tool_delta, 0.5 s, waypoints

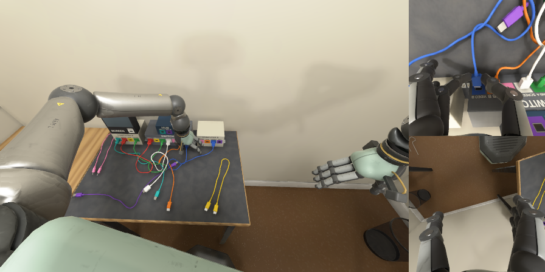R 413 429 194, 0 100 0, -97 0 26, 126, tips 0 -75 145, 23 74 147, 0 74 147, -23 74 147. L -97 649 507, 0 97 22, -99 -3 15, 14, tips 0 16 144, 23 -78 145, 0 -16 146, -23 -81 144. Base. Camera 704, 0 75 67, 100 0 0

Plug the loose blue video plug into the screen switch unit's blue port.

R500500500i500500500m500500500r500500500 L489504504504501496486t500483493i500500500m500525487r500500500 B500500500
